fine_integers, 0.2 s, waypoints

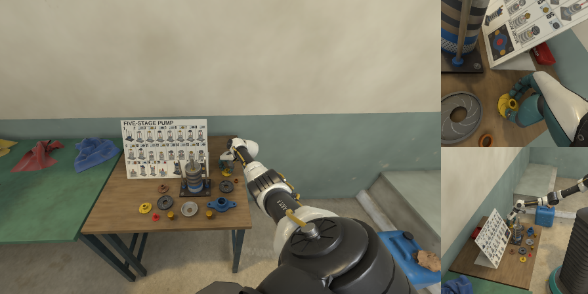R 528 -524 26, 0 0 -100, 99 17 0, 26, tips 15 27 124, 23 69 125, 6 68 125, -10 40 64, -21 39 59. Base. Head -42 41. Camera 56 -62 756, 57 -50 -65, -67 -75 0
52757,-52375,2558,20261,24000,-41,2650,1520,2695,12413,2339,6860,12538,605,6830,12481,-969,4031,6447,-2145,3943,5859,0,0,0,-7275,7088

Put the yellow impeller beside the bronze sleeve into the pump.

52684,-52436,2591,20263,23986,-61,3068,1520,2332,12470,2339,6986,12570,605,6961,12553,-979,4029,6586,-2135,3928,5972,-4,-17,1,-7268,7089
